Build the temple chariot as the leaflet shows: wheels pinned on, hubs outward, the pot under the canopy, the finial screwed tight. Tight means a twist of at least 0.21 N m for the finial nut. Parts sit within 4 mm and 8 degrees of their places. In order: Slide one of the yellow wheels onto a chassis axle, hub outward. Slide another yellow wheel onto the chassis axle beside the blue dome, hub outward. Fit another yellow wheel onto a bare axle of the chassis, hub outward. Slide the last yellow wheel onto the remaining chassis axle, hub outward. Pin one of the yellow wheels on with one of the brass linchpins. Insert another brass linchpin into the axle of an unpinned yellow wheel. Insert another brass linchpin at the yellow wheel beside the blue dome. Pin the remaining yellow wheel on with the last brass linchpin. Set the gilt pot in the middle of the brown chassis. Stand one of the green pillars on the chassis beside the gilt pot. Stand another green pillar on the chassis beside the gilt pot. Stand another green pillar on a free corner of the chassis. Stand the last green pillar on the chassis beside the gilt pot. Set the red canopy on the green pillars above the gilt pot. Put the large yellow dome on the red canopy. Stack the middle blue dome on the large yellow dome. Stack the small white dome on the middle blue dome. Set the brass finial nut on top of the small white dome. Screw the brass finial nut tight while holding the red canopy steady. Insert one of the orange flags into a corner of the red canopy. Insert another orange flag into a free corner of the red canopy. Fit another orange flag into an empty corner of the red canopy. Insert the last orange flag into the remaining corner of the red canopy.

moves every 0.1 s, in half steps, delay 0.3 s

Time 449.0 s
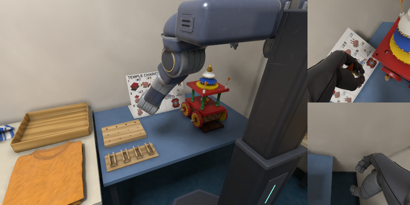C529 R633552530500600499517501599042t515518624i523576625m506575625r490540566l479539560e683524452 L542593489500600500492500400004t516463624i524446625m506442625r490457556l478458551e496586415

L521520508
L504520500t499491497
L497508496
L497500496m500508496
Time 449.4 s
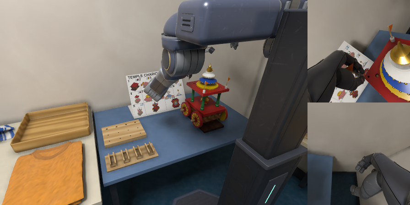C529 R633553530500600499517501599042t515518624i523576625m506575625r490540566l479539560e683524452 L558588495500600500492500400004t516463624i524446625m506442625r490457556l478458551e504578427

hold
hold
hold
L497498496
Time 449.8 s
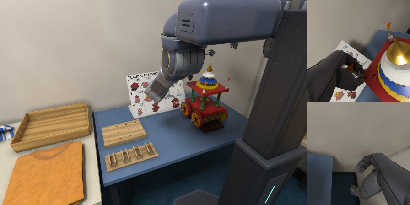C529 R632552530500600499516501599042t515518624i523576625m506575625r490540566l479539560e683524452 L558591496500600500492500400004t515463624i523446625m506442625r490457556l478458551e504580426

hold
L497498496
hold
hold
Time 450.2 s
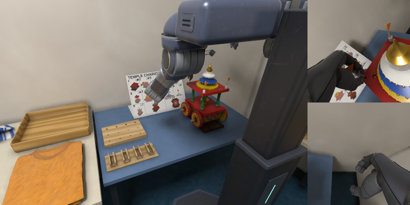C529 R633552530500600499517501599042t515518624i523576625m506575625r490540566l479539560e683524452 L559591496500600500492500400004t515463624i523446625m506442625r490457556l478458551e504580426

L499500497502504501500
L498504495504510500500
L498506495507512499500
L497506496507512499500
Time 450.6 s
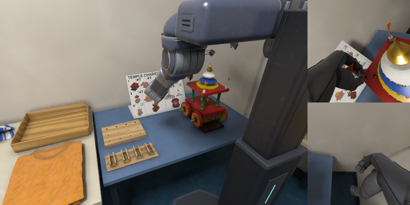C529 R633552530500600499516501599042t515518624i523576625m506575625r490540566l479539560e683524452 L558591496500600500491500400004t515463624i523446625m506442625r490457556l478458551e504580426

L499506497505510498500
L499508497503506499500
L499508497
L499506497
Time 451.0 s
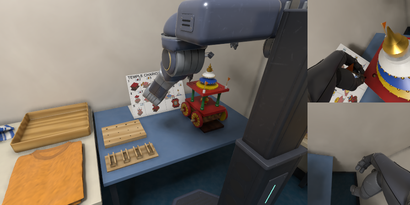C529 R632552530500600499516501599042t515518624i523576625m506575625r490540566l479539560e683524452 L558592496501600505483505402004t515463624i523446625m506442625r490457556l478458551e503582423

L499504497
L497504496
hold
L499502497
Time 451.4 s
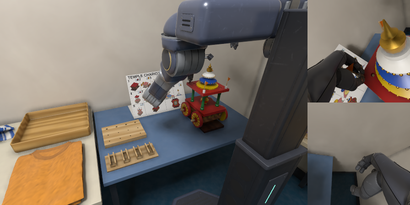C529 R633552530500600499516501599042t515518624i523576625m506575625r490540566l479539560e683524452 L558594496501600505481505402004t515464624i523446625m506442625r490457556l478458551e502583421

L499504497
L499508497
L499510497
L499510497
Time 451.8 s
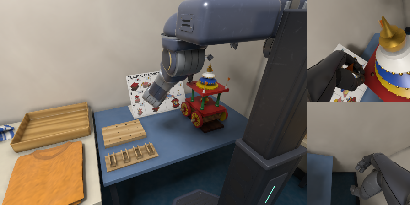C529 R632552530500600499516501599042t515518624i523576625m506575625r490540566l479539560e683524452 L558595495501600505481505402004t515464624i523446625m506442625r490457556l478458551e502583421

L498506499
Lt499490497m500508496
Lt499488496m500509495
Lt500486495i499504498m500510495
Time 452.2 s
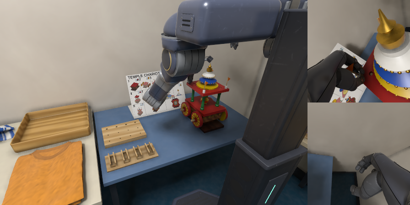C529 R633552530500600499516501599042t515518624i523576625m506575625r490540566l479539560e683524452 L558596495501600505481505402004t515464624i523446625m506442625r490457556l478458551e502584420

Li499505498
L499500497
hold
hold
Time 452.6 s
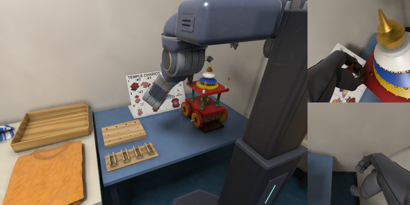C529 R633552530500600499516501599042t515518624i523576625m506575625r490540566l479539560e683524452 L558596496501600505481505402004t515463624i523446624m506442625r490457556l478458551e502584420

hold
L499498497
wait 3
Lt500490497i499503499m499508497
Lt500497499i500501500m500502499
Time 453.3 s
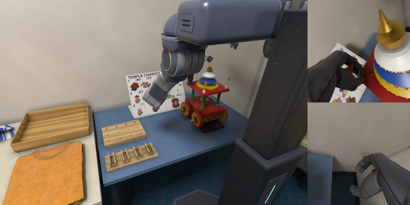C529 R633552530500600499516501599042t515518624i523576625m506575625r490540566l479539560e683524452 L558596496501600505481505402004t515463624i524447624m506442625r490457556l478458551e502584420

Lt500501500i500499500m500499500
Lt500502500i500498500m501498500
Lt500503500i500496500m500497500
Lt500504500i500494500m500496500r500500501
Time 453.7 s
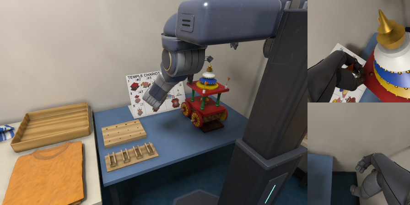C529 R633552530500600499516501599042t515518624i523576625m506575625r490540566l479539560e683524452 L558596496501600505481505402005t516464624i524446625m506442625r490457556l478458551e502584420

Lt500508500i500490500m500493500r500503503l500501501
Li500492501m500495500r500502506l500502503
Lt500507500r500501504l501502506
Lr500500506l501501503
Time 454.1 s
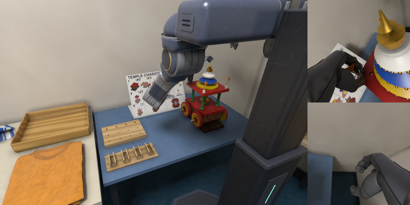C529 R633552530500600499516501599042t515518624i523576625m506575625r490540566l479539560e683524452 L558596496501600505481505402013t515468624i524441625m506437625r490458556l478458551e502584420

L499498497t499503500r500500505l501502503
L499486497l501501503
L497472496t500499501r500500502
L497456496t500498500r500500501l500500502
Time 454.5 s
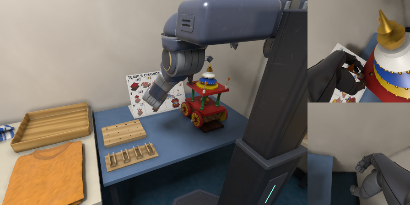C529 R633552530500600499516501599042t515518624i523576625m506575625r490540566l479539560e683524452 L558596496501600505481505402026t515475624i524434626m506433625r490460563l478460556e502584420

L499444497t500497500
L499436497l500500501
L499438497
L500450496
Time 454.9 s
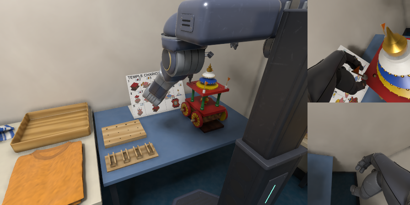C529 R632552530500600499516501599042t515518624i523576625m506575625r490540566l479539560e683524452 L558589496501600505481505402025t515474624i524434626m506433625r490460566l479461559e502582423

L499464497
L499480497
hold
hold
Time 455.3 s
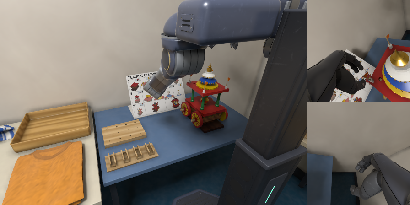C529 R633552530500600499517501599042t515518624i523576625m506575625r490540566l479539560e683524452 L558577495501600505481505402024t515473624i524434626m506433625r490460566l479461559e503576429

L497496496
L497478496
L499454497
L499442497
L499438497e501456530
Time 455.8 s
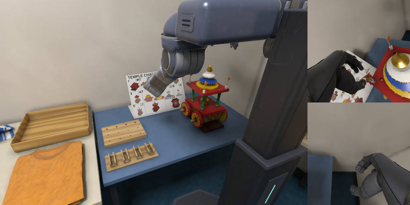C529 R632552530500600499516501599042t515518624i523576625m506575625r490540566l479539560e683524452 L558575495501600505481505402024t515473624i524434626m506433625r490460566l479461559e503574430

L499444497
L499456497
L497476496
hold
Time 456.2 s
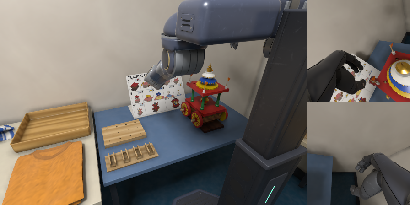C529 R633552530500600499517501599042t515518624i523576625m506575625r490540566l479539560e683524452 L559563496501600506481506402024t515473624i524434626m506433625r490460566l479461559e504567436

hold
hold
L499498497
hold
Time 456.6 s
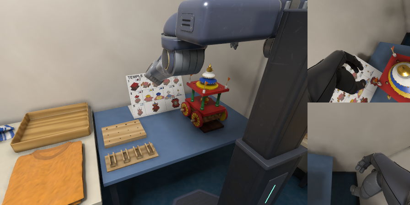C529 R633552530500600499516501599042t515518624i523576625m506575625r490540566l479539560e683524452 L558558495501600505481505402024t515473624i524434626m506433625r490460566l479461559e505563438

hold
hold
hold
hold
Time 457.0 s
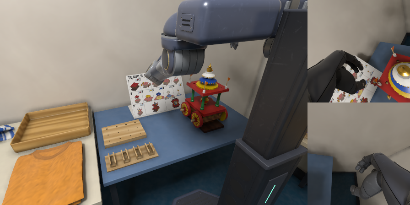C529 R633552530500600499516501599042t515518624i523576625m506575625r490540566l479539560e683524452 L558558496501600505481505402024t515473624i524434626m506433625r490460566l479461559e505563438

hold
hold
hold
hold
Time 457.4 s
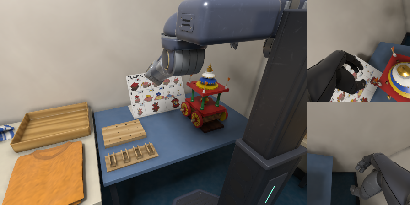C529 R633552530500600499516501599042t515518624i523576625m506575625r490540566l479539560e683524452 L558558496501600505481505402024t515473624i524434626m506433625r490460566l479461559e505563438

done
